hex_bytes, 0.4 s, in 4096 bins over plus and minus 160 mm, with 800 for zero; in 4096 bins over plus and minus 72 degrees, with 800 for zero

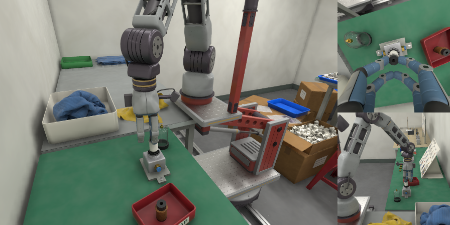R -59 315 465, 0 100 0, 19 0 -98, 16, tips 19 -16 146, 18 16 146, -18 5 143, -18 -5 142. Camera 433, 1 45 89, 100 -1 0

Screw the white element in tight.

85975180180180ADC5FE77FF7EE81180081780D80081A8048007F280E
